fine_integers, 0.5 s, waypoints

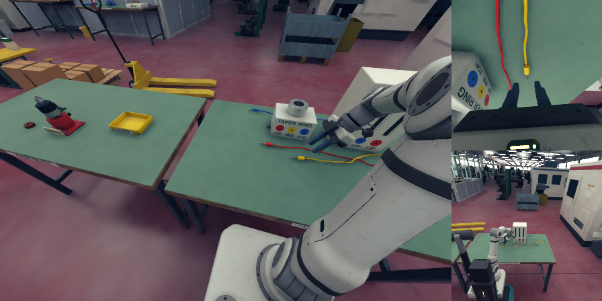R 478 -65 866, -9 46 -88, -98 -19 0, 32. Base. Camera -1 170 1308, 63 17 -76, 26 -97 0
47834,-6539,86598,-21517,17650,5276,3204,0,0,0

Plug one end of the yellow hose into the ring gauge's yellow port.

47602,-4979,79657,-21173,17991,5196,3204,0,0,-1
